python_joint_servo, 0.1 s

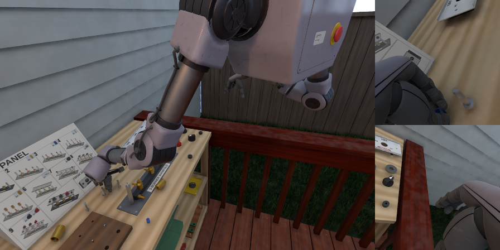R joints -13 21 129 14 -78 13, 400 -330 286, 0 0 -100, 100 0 0, 96, tips 15 -12 123, 26 105 124, 5 106 125, -16 106 122, -40 102 103. L joints 12 19 54 45 -35 -38, 478 425 19, 0 -1 -100, -98 18 0, 6, tips 15 -33 125, 21 -52 125, 5 -55 126, -11 -40 66, -27 -38 59. Torso joints 692. Base. Camera -257 527 686, 69 -53 -49, -63 -77 -4
right.servo_j([-0.230, 0.366, 2.257, 0.240, -1.358, 0.232])
right.gripper.move(0.096)
right.move_thumb(0.015, -0.012, 0.123)
right.move_index(0.026, 0.105, 0.124)
right.move_middle(0.005, 0.106, 0.125)
right.move_ring(-0.016, 0.106, 0.122)
right.move_little(-0.040, 0.102, 0.103)
left.servo_j([0.202, 0.338, 0.938, 0.780, -0.612, -0.667])
left.gripper.move(0.006)
left.move_thumb(0.015, -0.033, 0.125)
left.move_index(0.021, -0.052, 0.125)
left.move_middle(0.005, -0.055, 0.126)
left.move_ring(-0.011, -0.040, 0.066)
left.move_little(-0.027, -0.038, 0.059)
torso.move(0.692)
base.move(0.000, 0.000, 0.000)

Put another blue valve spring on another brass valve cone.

left.gripper.move(0.000)
left.move_thumb(0.016, -0.044, 0.121)
left.move_index(0.021, -0.049, 0.123)
left.move_middle(0.005, -0.051, 0.123)
left.move_ring(-0.011, -0.040, 0.063)
left.move_little(-0.027, -0.038, 0.056)
